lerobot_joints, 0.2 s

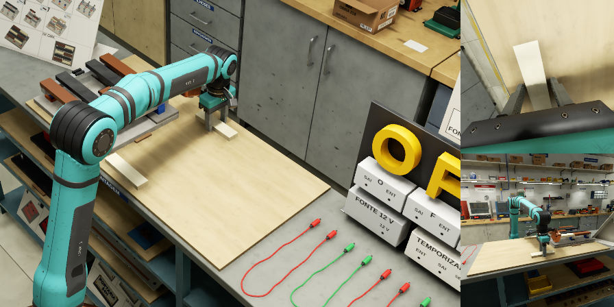R joints -16 13 92 0 75 -78, 752 205 888, 0 0 -100, -100 -8 0, 52. Camera -250 -962 2119, 51 55 -66, 77 -64 5
{"j1.pos": -16.5, "j2.pos": 12.8, "j3.pos": 91.8, "j4.pos": 0.1, "j5.pos": 75.2, "j6.pos": -78.2, "grip.pos": 47}

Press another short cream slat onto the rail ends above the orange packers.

{"j1.pos": -16.4, "j2.pos": 12.8, "j3.pos": 91.8, "j4.pos": 0.1, "j5.pos": 75.2, "j6.pos": -78.2, "grip.pos": 25}
